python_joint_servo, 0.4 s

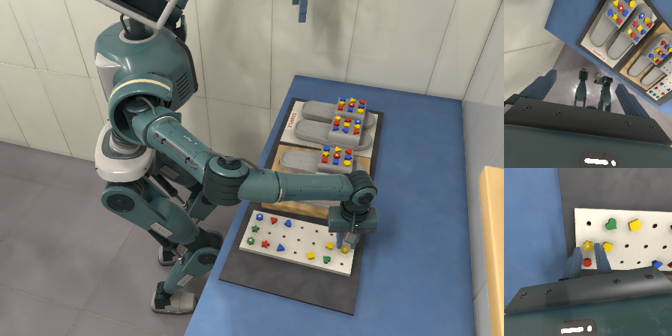R joints 96 57 -113 66 -79 76 -76, 524 -460 52, -1 1 -100, -99 12 1, 24. L joints 141 23 -125 72 -44 97 -143, 485 168 383, 0 0 -100, 0 -100 0, 110. Torso joints 344. Base. Camera 242 -1096 971, 5 71 -70, 100 -9 -1
right.servo_j([1.681, 0.996, -1.967, 1.158, -1.383, 1.324, -1.330])
right.gripper.move(0.024)
left.servo_j([2.467, 0.403, -2.175, 1.257, -0.765, 1.694, -2.492])
left.gripper.move(0.110)
torso.move(0.344)
base.move(0.000, 0.000, 0.000)

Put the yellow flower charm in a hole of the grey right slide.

right.servo_j([1.648, 0.988, -1.969, 1.149, -1.383, 1.289, -1.294])
left.servo_j([2.467, 0.403, -2.176, 1.258, -0.765, 1.694, -2.492])
